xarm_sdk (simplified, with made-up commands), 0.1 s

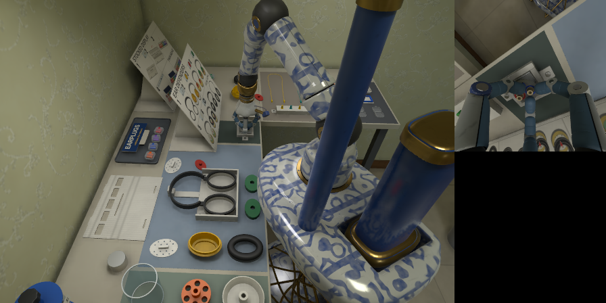R 505 9 26, 0 0 -100, 3 100 0, 19, tips 0 -18 132, 15 8 133, -15 9 132. Base. Camera -355 527 843, 65 -32 -69, -45 -89 0
arm.set_servo_cartesian([504.9, 9.3, 25.7, -179.8, 0.1, 178.2])
arm.set_gripper_position(116)
arm.move_thumb(0.0, -17.9, 132.4)
arm.move_index(15.4, 8.4, 132.6)
arm.move_middle(-15.3, 8.7, 132.4)
base.move(0.0, 0.0, 0.0)

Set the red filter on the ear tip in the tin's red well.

arm.set_servo_cartesian([504.9, 9.3, 29.1, -179.8, 0.1, 178.2])
arm.set_gripper_position(117)
arm.move_thumb(0.0, -18.2, 132.4)
arm.move_index(15.6, 8.5, 132.5)
arm.move_middle(-15.4, 8.9, 132.4)
